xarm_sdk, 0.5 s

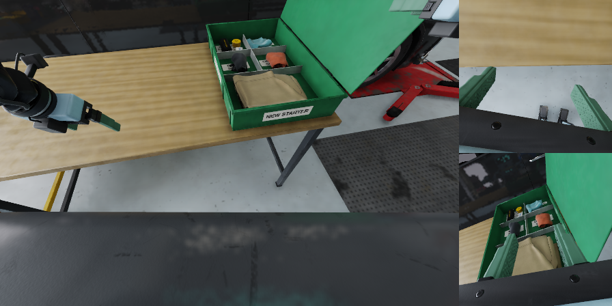R 608 -378 390, 93 19 -31, 15 -98 -14, 51. L 450 356 194, 37 -1 -93, -3 -100 0, 105. Base. Head 0 58. Camera 163 0 519, 53 0 -85, 0 -100 0
right.set_servo_cartesian([607.8, -377.7, 390.2, -155.2, -70.4, -14.8])
right.set_gripper_position(395)
left.set_servo_cartesian([450.3, 355.7, 193.6, -179.9, -21.4, -1.7])
left.set_gripper_position(813)
base.move(0.0, 0.0, 0.0)
head.move(0.1, 57.9)

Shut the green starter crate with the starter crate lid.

right.set_servo_cartesian([609.0, -457.6, 429.4, -116.7, -78.5, -53.5])
left.set_servo_cartesian([402.0, 394.7, 190.5, -180.0, -19.8, -3.3])
left.set_gripper_position(850)
